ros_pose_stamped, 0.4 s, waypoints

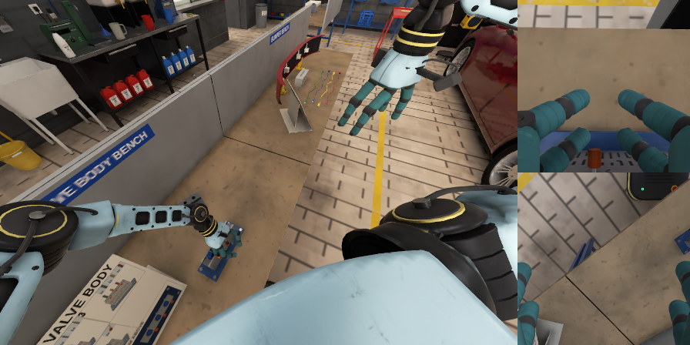R 314 -422 556, 0 0 -100, 0 100 0, 112, tips 19 -66 131, 19 66 131, -19 66 131, -19 -66 131. L 315 -25 114, -40 -31 -86, -62 79 0, 22, tips 19 19 131, 19 -19 131, -19 -19 131, -19 19 131. Base. Camera 120 -36 795, 55 -27 -79, -45 -90 0
right_pose: {position: {x: 0.3137, y: -0.4215, z: 0.5557}, orientation: {x: 0.000, y: -1.000, z: -0.001, w: 0.001}}
right_gripper: {position: 0.1117}
right_thumb: {thumb_x: 0.0186, thumb_y: -0.0659, thumb_z: 0.1312}
right_index: {index_x: 0.0186, index_y: 0.0657, index_z: 0.1312}
right_middle: {middle_x: -0.0186, middle_y: 0.0657, middle_z: 0.1312}
right_ring: {ring_x: -0.0186, ring_y: -0.0657, ring_z: 0.1312}
left_pose: {position: {x: 0.3148, y: -0.0252, z: 0.1138}, orientation: {x: 0.316, y: -0.911, z: 0.086, w: 0.251}}
left_gripper: {position: 0.0216}
left_thumb: {thumb_x: 0.0185, thumb_y: 0.0190, thumb_z: 0.1310}
left_index: {index_x: 0.0186, index_y: -0.0188, index_z: 0.1311}
left_middle: {middle_x: -0.0186, middle_y: -0.0193, middle_z: 0.1309}
left_ring: {ring_x: -0.0186, ring_y: 0.0195, ring_z: 0.1309}
base: {forward: 0.0000, left: 0.0000, turn_left: 0.000}

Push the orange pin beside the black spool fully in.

right_pose: {position: {x: 0.3137, y: -0.4206, z: 0.5560}, orientation: {x: 0.000, y: -1.000, z: -0.001, w: 0.001}}
left_pose: {position: {x: 0.3152, y: -0.0104, z: 0.1139}, orientation: {x: 0.316, y: -0.911, z: 0.086, w: 0.252}}
left_gripper: {position: 0.0214}
left_thumb: {thumb_x: 0.0185, thumb_y: 0.0189, thumb_z: 0.1311}
left_index: {index_x: 0.0186, index_y: -0.0187, index_z: 0.1312}
left_middle: {middle_x: -0.0186, middle_y: -0.0200, middle_z: 0.1307}
left_ring: {ring_x: -0.0186, ring_y: 0.0187, ring_z: 0.1311}
base: {forward: -0.0001, left: 0.0000, turn_left: 0.000}
